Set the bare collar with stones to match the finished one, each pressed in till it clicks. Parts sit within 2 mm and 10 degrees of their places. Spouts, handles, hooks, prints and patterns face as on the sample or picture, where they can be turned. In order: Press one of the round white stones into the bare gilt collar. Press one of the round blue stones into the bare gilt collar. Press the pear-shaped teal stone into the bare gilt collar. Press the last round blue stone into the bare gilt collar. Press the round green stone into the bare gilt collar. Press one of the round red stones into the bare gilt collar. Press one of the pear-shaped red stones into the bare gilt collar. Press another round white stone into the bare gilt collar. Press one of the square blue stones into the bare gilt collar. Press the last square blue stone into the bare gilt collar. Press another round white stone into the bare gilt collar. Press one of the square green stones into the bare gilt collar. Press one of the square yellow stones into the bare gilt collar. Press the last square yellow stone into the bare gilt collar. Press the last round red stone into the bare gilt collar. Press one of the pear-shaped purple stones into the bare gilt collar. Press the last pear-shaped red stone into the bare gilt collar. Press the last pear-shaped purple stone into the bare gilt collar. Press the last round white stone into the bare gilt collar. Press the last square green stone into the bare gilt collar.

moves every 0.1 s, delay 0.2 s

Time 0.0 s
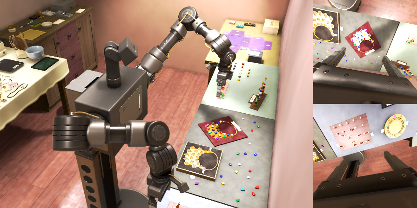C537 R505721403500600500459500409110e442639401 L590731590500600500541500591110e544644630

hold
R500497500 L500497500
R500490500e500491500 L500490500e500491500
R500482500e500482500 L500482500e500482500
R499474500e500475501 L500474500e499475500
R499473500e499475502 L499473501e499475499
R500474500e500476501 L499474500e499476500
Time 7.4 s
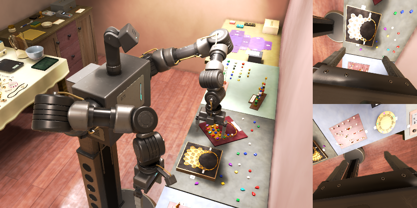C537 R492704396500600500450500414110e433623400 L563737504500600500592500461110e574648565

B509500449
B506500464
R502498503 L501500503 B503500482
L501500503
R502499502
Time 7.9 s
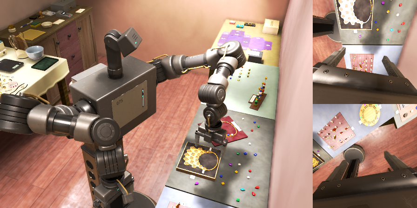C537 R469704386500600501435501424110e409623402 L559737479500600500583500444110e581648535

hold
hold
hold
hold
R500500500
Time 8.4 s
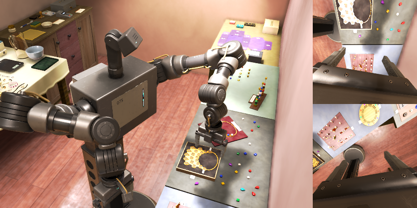C537 R469704387500600500434500424110e409623403 L559737480500600500583500444110e582648534

hold
hold
hold
L507508505500500500460
L515518511500500500460
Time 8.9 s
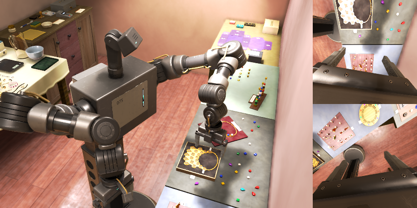C537 R470704386500600500435500424110e409623403 L559737480500600500583500444110e582648534

L525529518500499500460
L531534521500499500460
L534537523500499500460
L534538524500499500460
L534539523500499500471e515525523
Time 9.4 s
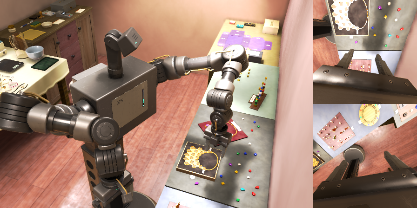C537 R470704386500600500435500424110e409623403 L569749487500600500583500445058e587655539

L533538523e513524523
L534539523e511524521
L534539524
L534538523
L534538524500499499500
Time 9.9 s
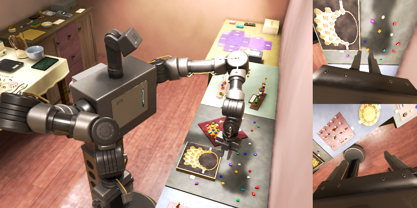C537 R469704386500600500435500424110e409623403 L586768499499600500584501446021e594668551

L533537523
L533538523e506532521
L532537522499499500500e504532519
L530535521e503525514
L526528518500499499500
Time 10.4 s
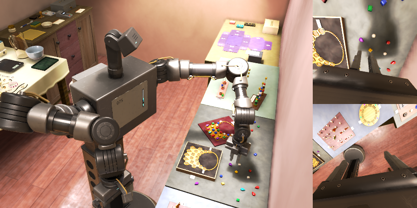C537 R469704386500600500434500424110e409623403 L602787510500600500584500446021e597682560

L519521514
L510511506
L503504502
hold
L500499500
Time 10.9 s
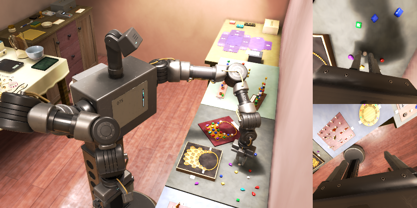C537 R470704386500600500435500424110e409623403 L612798517500600500585500447021e598691564

hold
L500503499
L499507498500502500500
L499509498
L500506499
L500503500
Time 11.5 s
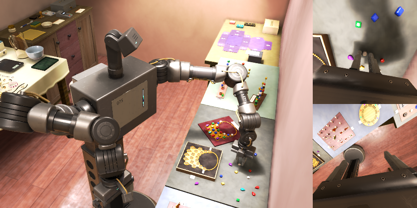C537 R469704386500600500435500424110e409623403 L612799517500600500585500447021e598692563

hold
L499500500499500501479
hold
L500500500500500500500
hold
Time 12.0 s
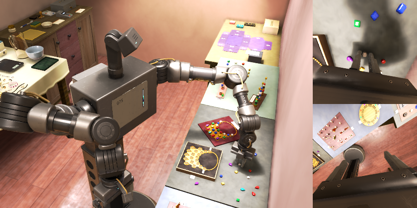C537 R469704386500600500435500424110e409623403 L612801516500600500584500446020e598693563

hold
hold
L500492500
L498485500500501500500
L489481499500506500500
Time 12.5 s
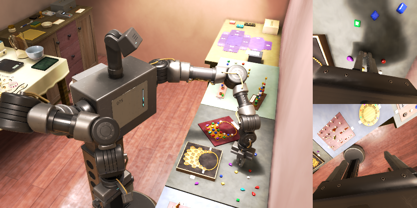C537 R469704386500600500435500424110e409623403 L612801516500600500584500446013e598693563

L476483500500513500500
L461485499500521500500e502493508
L450486498500527500500e501496506
L444488497500531501500e499495496
L442490497500533501500
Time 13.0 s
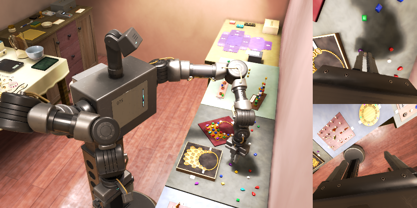C537 R469704386500600500434500424110e409623403 L601793516500600500571499430013e598688566

L441492497501533500500
L441493498500533500500
L443495497500532500500
L447498498500530501500
L456502498500525501500
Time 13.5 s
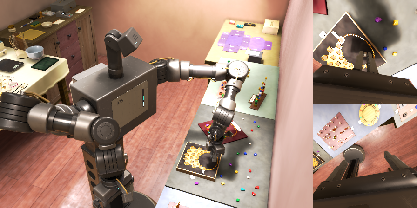C537 R469704386500600500434500424110e409623403 L572788514501600500523499403013e598686560

L468505499500518501500
L483507499500510500500
L494507500
hold
hold
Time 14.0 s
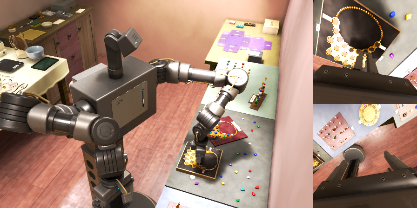C537 R469704386500600500435500424110e409623403 L555790513500600500490500401013e596689547

hold
hold
L499504499e500499496
L498508499500499500500e499503495
L499509499e499505496
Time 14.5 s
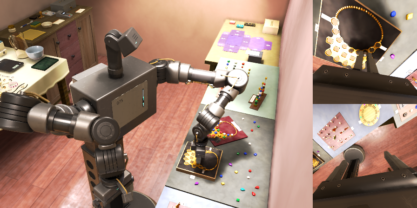C537 R469704386500600500435500424110e409623403 L555791513500600500490500401013e595690547

L500508500e499507499
L501507500e500507501
L500506500
L500508500
L500509500
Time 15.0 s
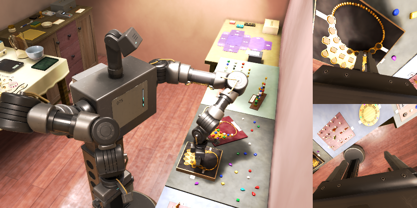C537 R469704386500600500435500424110e409623403 L555794513500600500491500400013e595692545

hold
L500509500
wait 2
L500504500
L500500500
L500499500
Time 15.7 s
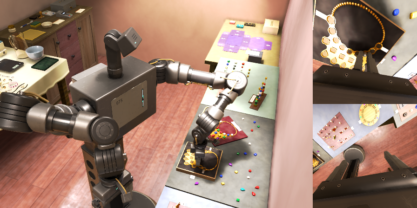C537 R469704387500600500435500424110e409623403 L555794513501600500491500400013e595692545

L500499500500500500510
L500499500500500500503
hold
hold
hold
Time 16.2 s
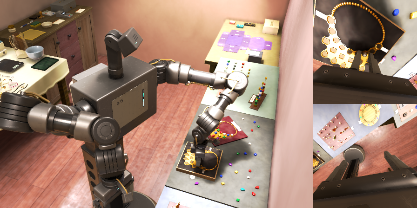C537 R469704386500600500434500424110e409623403 L555794513500600500491500400023e595692545

hold
hold
hold
L499494500
L501488499
L507484496500501500500
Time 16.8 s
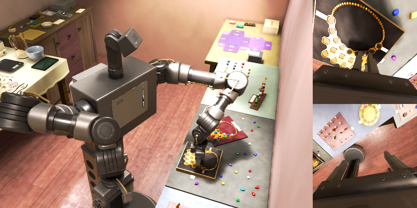C537 R469704386500600500435500424110e409623403 L555794513500600500491500400016e595692546

L516485492500502500506
L527490485500504500500
L537496480500506500500
L542502478500506500500e500495502
L543507477500506500500e499499497
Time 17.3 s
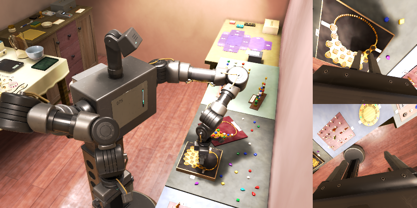C537 R469704386500600500435500424110e409623403 L561788510500600500488500401022e596686548

L539513479500506500500e498506493
L533519481500506500500e499512491
Re500500500 L524522487500505499500e498514491
L514520492499504499500e498513492
L506513497
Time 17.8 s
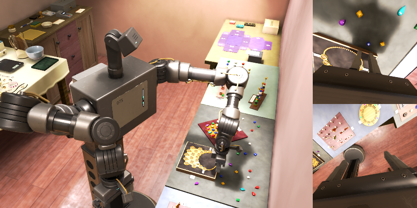C537 R469704386500600500435500424110e409623403 L580792499499600500477500403022e595687547

hold
hold
L500500501500500500500
L500500500
hold
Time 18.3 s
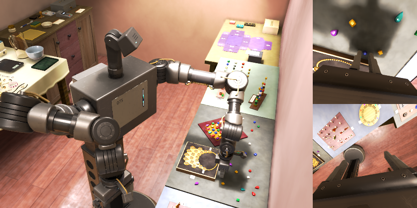C537 R469704386500600500435500424110e409623403 L584798497500600500474500403022e595691545

L499502500
L499507499500501500500
L499509499
L499507499
hold
